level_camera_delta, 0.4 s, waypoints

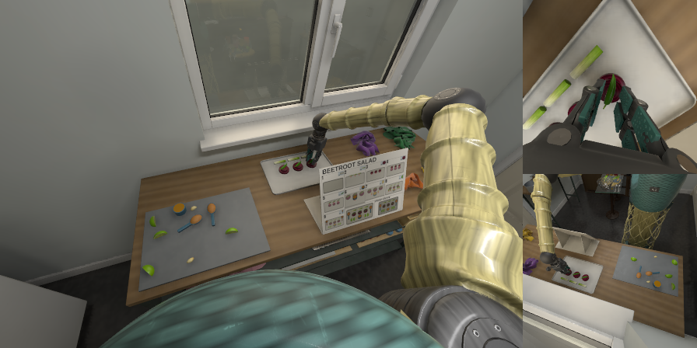R 282 761 799, 0 100 -1, 73 0 -69, 27. Base. Head -15 48. Camera 817, 0 74 67, 100 0 0

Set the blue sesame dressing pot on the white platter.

R500490500500500499499 B500500500 E502499
